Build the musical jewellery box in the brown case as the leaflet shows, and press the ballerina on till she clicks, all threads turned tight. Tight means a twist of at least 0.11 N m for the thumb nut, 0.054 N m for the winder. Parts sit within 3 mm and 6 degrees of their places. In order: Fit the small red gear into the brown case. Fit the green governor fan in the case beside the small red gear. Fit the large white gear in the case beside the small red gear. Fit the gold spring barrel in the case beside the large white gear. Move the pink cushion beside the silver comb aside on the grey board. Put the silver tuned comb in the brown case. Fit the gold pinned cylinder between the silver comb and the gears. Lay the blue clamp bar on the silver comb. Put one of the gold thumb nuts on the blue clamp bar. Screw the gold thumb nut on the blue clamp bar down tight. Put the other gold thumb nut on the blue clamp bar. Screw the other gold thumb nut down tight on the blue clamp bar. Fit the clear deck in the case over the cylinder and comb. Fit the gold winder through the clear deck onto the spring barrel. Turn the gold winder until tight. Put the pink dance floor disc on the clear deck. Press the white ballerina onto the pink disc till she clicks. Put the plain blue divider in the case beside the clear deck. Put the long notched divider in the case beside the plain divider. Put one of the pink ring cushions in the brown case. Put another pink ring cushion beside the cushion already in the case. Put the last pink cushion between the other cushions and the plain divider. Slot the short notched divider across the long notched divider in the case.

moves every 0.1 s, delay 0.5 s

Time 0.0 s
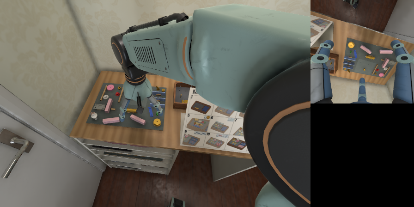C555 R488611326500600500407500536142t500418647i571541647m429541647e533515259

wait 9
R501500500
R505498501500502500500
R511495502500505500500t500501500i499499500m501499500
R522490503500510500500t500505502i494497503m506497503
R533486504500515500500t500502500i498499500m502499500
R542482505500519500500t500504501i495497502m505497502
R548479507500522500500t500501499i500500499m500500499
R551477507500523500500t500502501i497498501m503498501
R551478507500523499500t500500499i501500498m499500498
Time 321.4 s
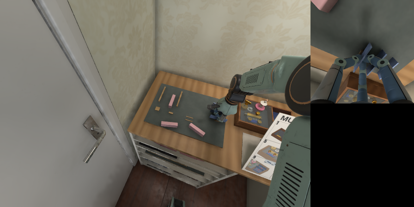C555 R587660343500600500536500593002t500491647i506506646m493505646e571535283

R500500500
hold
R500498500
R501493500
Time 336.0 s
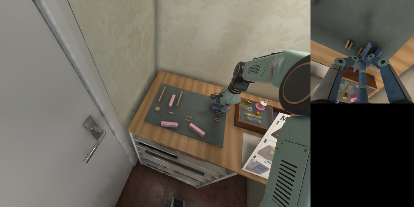C555 R591655353500600500536500593001t500490646i506505645m494505646e572540287

R504471500
R510460499499499500500
R523455498499497500500
R536458498499495501500
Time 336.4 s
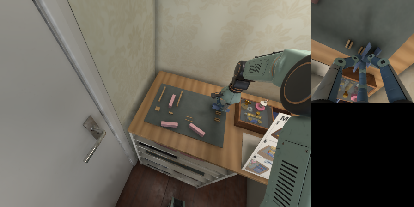C555 R591654353500600500536500593001t500490646i506505645m494505646e572540287

R548471497498493501500
R557484496498492501500t499514492m512489490
R561494496498492500500
R562498496498492500500
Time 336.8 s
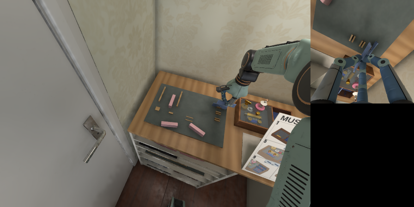C555 R596638353500600500534500594001t500490646i506505645m494505646e573533281

R561501496498492500500
R561503496499491500500
R558508496499492500500
R553513496499493501500
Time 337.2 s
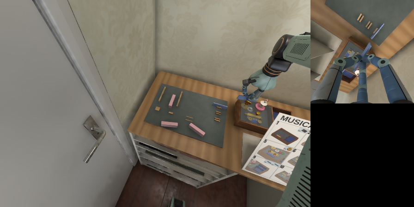C555 R616629352498600498524503597001t500490646i506505645m494505646e580535280

R539519497499495500500
R525523498499496500500t499514492i487491491m512488491
R512520500
R504514500
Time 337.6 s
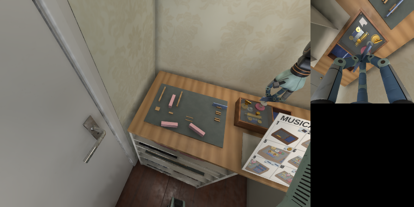C555 R642629350498600495512505599001t500490646i506505645m494505646e593547283

R501506500
R500502500501500499500
hold
hold
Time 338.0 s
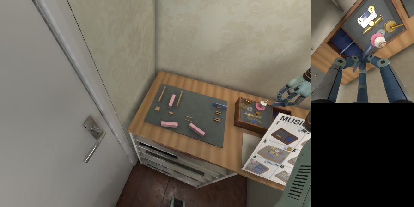C555 R657638348497600493504507600001t500490646i506505645m494505646e604565285

Rt499514492
Rt499515492 B500495500
Rt499515492 B499487500
Rt499515492 B498479501
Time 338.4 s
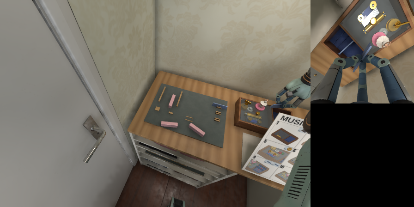C555 R658640348498600494504506600001t500490646i506505645m494505646e605567285

Rt499515492 B498476501
Rt499515492 B498478500
Rt499515492i488491492 B499485500
Rt499515492
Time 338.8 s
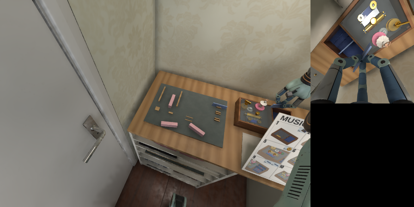C555 R658640348498600494504506600001t500490646i506505645m494505646e605566285

Rt499515492
Rt498515492
Rt498515492
Rt498515492
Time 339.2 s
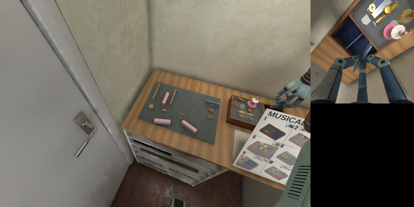C555 R657640348498600494504506600001t500490646i506505645m494505646e604566285

Rt498515492
Rt498515492
Rt498515492
Rt498515492
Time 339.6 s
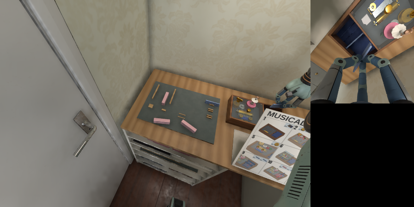C555 R658640348498600494504506600001t500490646i506505645m494505646e605566285

Rt498515492
R500501500t498515491
R501504499t498515491i489491492
R502508499t498515491
R501513499t498515491
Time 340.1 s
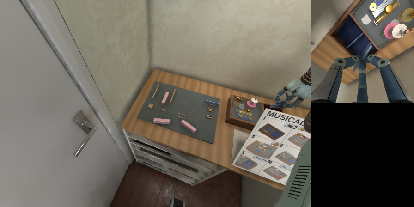C555 R658640348498600494504506600001t500491646i506505645m494505646e605566285

R500516500t498515492
R500513500t498515492m512488491
R500508500t498515492
Rt498515491
R500501500t498515491
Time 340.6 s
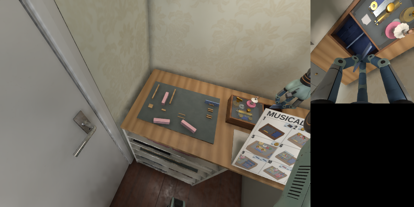C555 R658642348498600494504506600001t500491646i506505645m494505646e605567285

Rt498515491
Rt498515492
R500501500t498515492
R501503501t498515492
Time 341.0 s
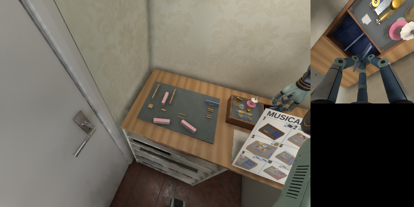C555 R658647348498600494504506600001t500491646i506505645m494505646e605568286

R501506502t498515491
R500506502t498515491
R500505501t498515492
Rt498515492
Rt498515492m511488492
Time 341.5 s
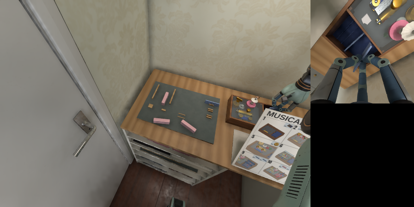C555 R658648348498600494504506600001t500491646i506505645m494505646e605569286

Rt498515492
Rt498515492
Rt498515491
R500502500t498515491
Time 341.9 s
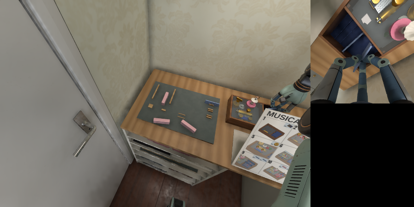C555 R658650348498600494504506600001t500491646i506505645m494505646e606571286

R500503500500501500500t498515491
R500504500500503500500t498515492
R500503500500505500500t498515492
R501503500500511500500t498515492
R501502500500516500500t498515491
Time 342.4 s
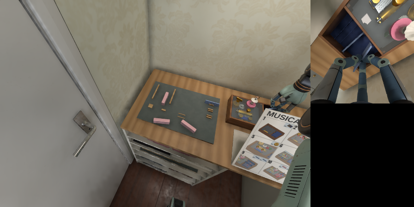C555 R658650348498600494504506600001t500490646i506505645m494505647e606571286

R500502500500518500500t498515491
R500501500500518500500t498515491
R501501500500513500500t498515492
R501501500500508500500t498515492
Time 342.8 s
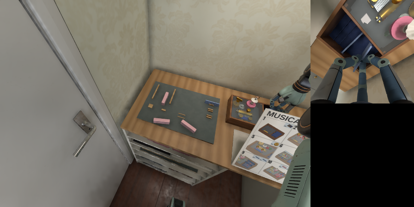C555 R658652349498600494509506599001t500490646i506505645m494505647e606572286

R500501500t498515492
R500502500500500500500t498515492
Rt498515492m511488491
R500501500500499500500t498515492
